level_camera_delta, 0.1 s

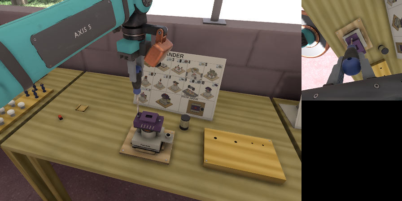R -42 273 496, 1 100 0, 50 0 87, 31. Camera 1434, 1 60 80, 100 -1 0

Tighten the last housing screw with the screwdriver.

R501500501500425500491
